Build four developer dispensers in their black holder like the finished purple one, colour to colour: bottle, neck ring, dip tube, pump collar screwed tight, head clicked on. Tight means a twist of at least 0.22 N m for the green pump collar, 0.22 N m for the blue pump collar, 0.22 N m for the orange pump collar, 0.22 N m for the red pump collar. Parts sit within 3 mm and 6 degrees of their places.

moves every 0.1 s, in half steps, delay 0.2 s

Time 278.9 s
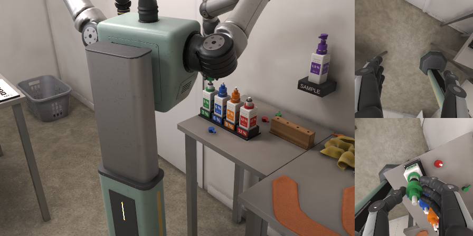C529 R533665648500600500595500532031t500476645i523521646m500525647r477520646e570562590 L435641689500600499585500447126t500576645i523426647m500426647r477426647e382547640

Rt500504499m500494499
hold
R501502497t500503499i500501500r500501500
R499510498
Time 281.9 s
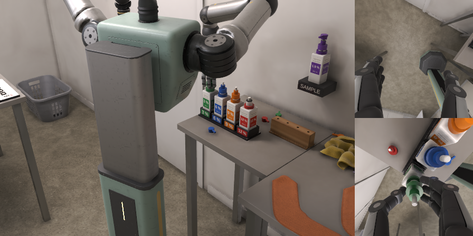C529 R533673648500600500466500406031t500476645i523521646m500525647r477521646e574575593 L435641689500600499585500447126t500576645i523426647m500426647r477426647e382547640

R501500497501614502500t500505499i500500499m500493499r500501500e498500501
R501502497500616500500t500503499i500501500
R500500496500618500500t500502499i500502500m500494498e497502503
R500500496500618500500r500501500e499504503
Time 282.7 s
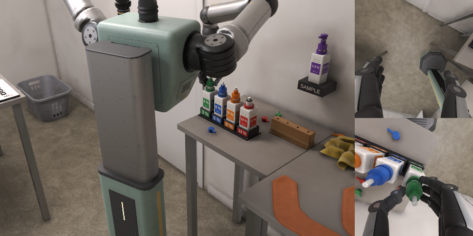C529 R533673648501600500414500551031t500476645i523520646m500524647r477520646e574575593 L435641689500600499585500447126t500576645i523426647m500426647r477426647e382547640

R501500497500618500500e497502503
R500500496501604502500t500505499
R500498496500584500500t500504499i500501500m500494499r500501500e501508502
R501500497500558500500t500502499m500497499
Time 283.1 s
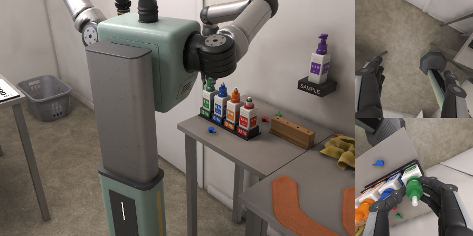C529 R533673648500600500484500599030t500476645i523519646m500524647r477519646e574576593 L435641689500600499585500447126t500576645i523426647m500426647r477426647e382546640

R499498498500530500500t500501500i500501500m500499500r500501500
Rt500499500m500501500
R501500497500502500500
Rt500499500i500501500m500501500r500501500
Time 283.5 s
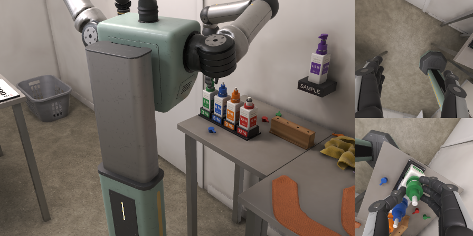C529 R533673648500600500529500596032t500476645i523520646m500525647r477520646e575578593 L435641689500600499585500447126t500576645i523426647m500426647r477426647e382547640

Rt500499500i500502500m500501500r500502500
Rt500495500i500506500m500505500r500506500
Rt500492499i500508500m500506499r500508500
Rt500494499i500507500m500504499r500507500
Rt500497500m500501500
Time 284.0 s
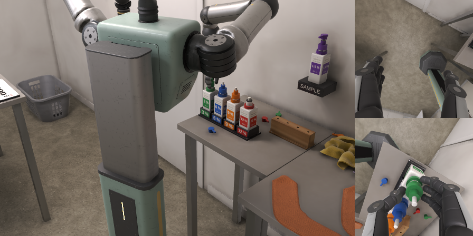C529 R533673648500600500530500595038t500473645i523524646m500529647r477523646e575578593 L435641689500600499585500447126t500576645i523426647m500426647r477426647e382547640

R500496496500486500500m500499500r500503500
R500496496500462500500i500501500
R500496496500436500500
R500496496500412500500e489474500
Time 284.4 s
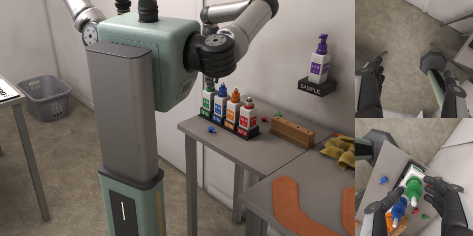C529 R533673648500600500522500598045t500468645i523529646m500531647r477529646e575577593 L435641689500600499585500447126t500576645i523426647m500426647r477426647e382547640

R501498497501400502500
R501498497501396502500
R501500497502392499500e483472500
R501498497502390499500
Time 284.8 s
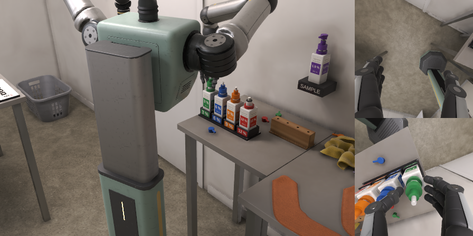C529 R533673648500600500457500590044t500468645i523529646m500530647r477530646e573573592 L434641689500600499585500447126t500576645i523426647m500426647r477426647e382546640

R501498497500392500500
R501498497500394500500e477474502
R501498497500394500500
R499498498500392500500
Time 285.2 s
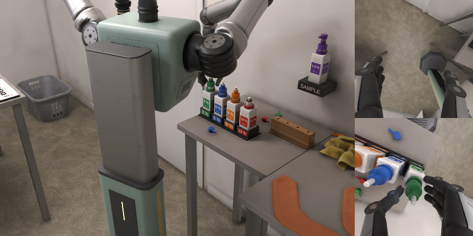C529 R533673648500600500405500530044t500468645i523529646m500530647r477530646e570567592 L435641689500600499585500447126t500576645i523426647m500426647r477426647e382546640

R499500498500392500500e475474501
R501498497500394500500
R501498497502392499500e483484500
R499498498501394502500e492494501
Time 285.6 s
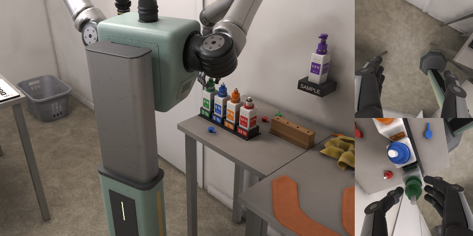C529 R533673648500600500413500451044t500468645i523529646m500530647r477530646e565561592 L435641689500600499585500447126t500576645i523426647m500426647r477426647e382546640

R499498498501394502500e497502503
R501498497502394499500e497502503
R501500497502394499500e494500502
R499498496500392500500e497504503
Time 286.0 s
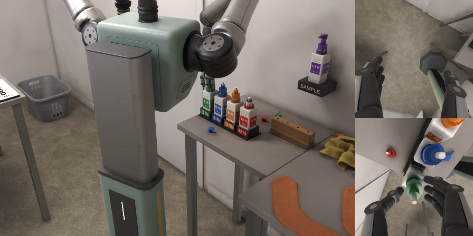C529 R533673649500600500475500403044t500468645i523529646m500530647r477530646e563558592 L435641689500600499585500447126t500576645i523426647m500426647r477426647e382546640

R499498496500392500500e495502504
R499498496500392500500e497502503
R500498496500394500500e497502503
R500500496500392500500e498502501
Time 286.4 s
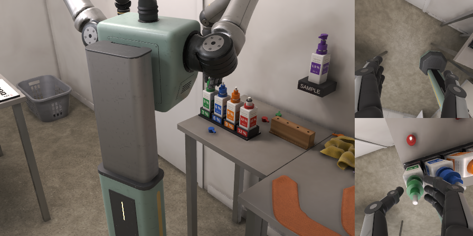C529 R533673649500600500553500415044t500468645i523529646m500530647r477530646e562558592 L435641689500600499585500447126t500576645i523426647m500426647r477426647e382546640

R500498496502406499500t500504500i500497501m500496500r500497501e496500501
R500498496500422500500t500505500i500496501m500495500r500496501e503504501
R501498497500448500500t500505500i500496500m500495500r500496500e506512504
Rt500505500i500494500m500495500r500495500
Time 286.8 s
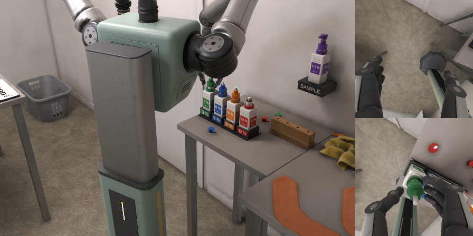C529 R532673648501600500596499474041t500470645i523528647m500529647r477529647e562557592 L435641689500600499585500447126t500576645i523426647m500426647r477426647e382547640

R499498498501496502500t500502500i500499500m500498500r500498500
Rt500505498i500497499m500498499r500497499
R500498496500514500500t500512496i500494498m500494498r500494498
R500498496500538500500t500520493i500490497m500490497r500490497
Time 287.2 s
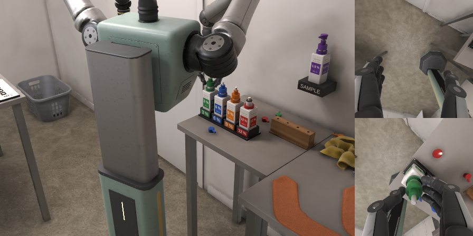C529 R532673648500600500599500489034t500474645i523524647m500525647r477525647e563559592 L435641689500600499585500447126t500576645i523426647m500426647r477426647e382546640

R501498497500566500500m500488497
R502498499500590500500t500517494i500492498m500484496r500492498
R502498499500604500500t500513495m500480495
R501500497500608500500t500510497i500496500m500485497r500499501
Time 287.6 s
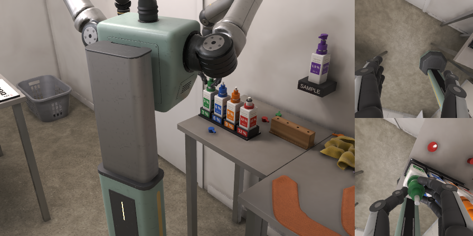C529 R532673648500600500589500455029t500481643i523516644m500528647r477516644e565561592 L434641689500600499585500447126t500576645i523426647m500426647r477426647e382546640

R501500497500610500500t500507498i500499500m500487497r500502501
R501498497500610500500t500504499i500501501m500489498r500504502e512526504
R501498497500608500500t500502499i500502500m500490498r500505501
R501498497500608500500t500501500i500503501m500491499e508522503
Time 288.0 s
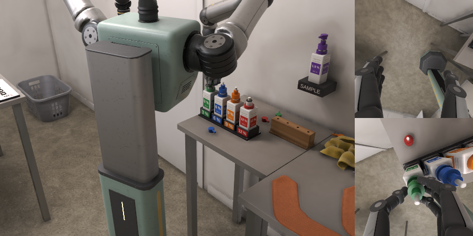C529 R533673649500600500528500404030t500480644i523516645m500528647r477514644e570568592 L435641689500600499585500447126t500576645i523426647m500426647r477426647e382546640

R501498497500608500500t500501500i500503501m500492499r500504501
R500500496500610500500t500501500m500493499e508522503
R500500496500610500500t500501500
R500498496500608500500i500501500m500495498r500502500e503518503
